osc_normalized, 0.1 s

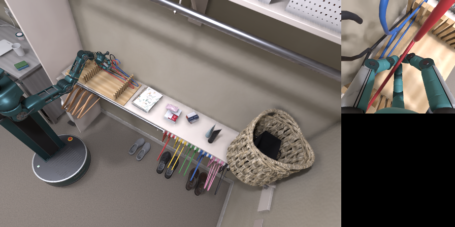R 167 703 1128, 45 36 -82, 27 -93 -27, 4, tips 0 -7 152, 11 6 153, -11 6 153. Base. Camera 1132 -73 2320, -21 51 -83, 82 56 14

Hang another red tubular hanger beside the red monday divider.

[-0.021, -0.015, 0.104, 0.001, -0.018, -0.007, 0.95, 0.000, 0.000, 0.000, 0.000, 0.000, 0.000, 0.000, 0.000, 0.000, 0.000, 0.000, 0.000]
